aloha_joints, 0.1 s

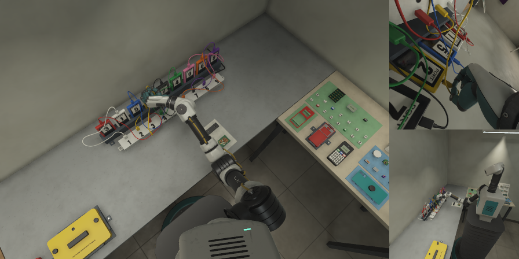R joints 26 11 84 72 -39 -145, 696 -203 196, 100 -8 -1, 8 100 -1, 0, tips 16 39 107, 19 52 109, 7 45 63, -10 44 56, -22 42 51. Torso joints 423. Base. Camera 97 -10 1143, 29 -24 -93, -62 -78 1
[0.461, 0.197, 1.469, 1.249, -0.684, -2.535, 0.00, 0.016, 0.039, 0.107, 0.019, 0.052, 0.109, 0.007, 0.045, 0.063, -0.010, 0.044, 0.056, -0.022, 0.042, 0.051, 0.423, 0.000, 0.000, 0.000]

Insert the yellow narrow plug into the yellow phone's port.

[0.458, 0.199, 1.437, 1.283, -0.679, -2.577, 0.00, 0.022, 0.065, 0.086, 0.025, 0.028, 0.087, 0.007, 0.045, 0.063, -0.011, 0.043, 0.056, -0.021, 0.042, 0.050, 0.423, 0.000, 0.000, 0.000]
